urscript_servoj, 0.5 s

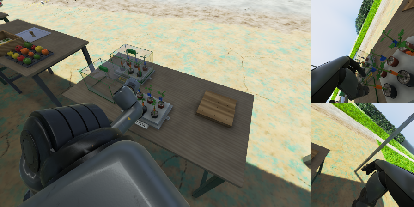R joints 60 93 -18 118 92 -93 44, 513 -304 1390, 0 0 -100, 100 0 0, 96, tips 17 -13 122, 29 106 123, 6 107 125, -18 107 121. L joints -35 13 15 128 -22 -54 22, 327 550 980, 0 52 -86, -84 -47 -28, 14, tips 16 -25 124, 25 -67 125, 6 -44 75, -13 -40 66. Torso joints 766. Base. Head 52 50. Camera 98 60 1516, 40 50 -77, 78 -62 0
servoj([1.0425, 1.6174, -0.3097, 2.0594, 1.5977, -1.6179, 0.7656]) # right
rq_move(0) # right
set_thumb([0.017, -0.013, 0.122]) # right
set_index([0.029, 0.106, 0.123]) # right
set_middle([0.006, 0.107, 0.125]) # right
set_ring([-0.018, 0.107, 0.121]) # right
servoj([-0.6136, 0.2225, 0.2649, 2.2352, -0.3781, -0.9503, 0.3915]) # left
rq_move(219) # left
set_thumb([0.016, -0.025, 0.124]) # left
set_index([0.025, -0.067, 0.125]) # left
set_middle([0.006, -0.044, 0.075]) # left
set_ring([-0.013, -0.040, 0.066]) # left
set_torso([0.766])
set_base([0.000, 0.000, 0.0000])
set_head([0.8994, 0.8730])

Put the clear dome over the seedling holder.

servoj([1.0396, 1.6191, -0.3086, 2.0609, 1.5983, -1.6155, 0.7659]) # right
servoj([-0.6156, 0.2587, 0.2725, 2.3119, -0.3365, -1.0364, 0.3746]) # left
rq_move(218) # left
set_thumb([0.016, -0.026, 0.124]) # left
set_middle([0.006, -0.044, 0.074]) # left
set_base([0.000, 0.000, -0.0003])
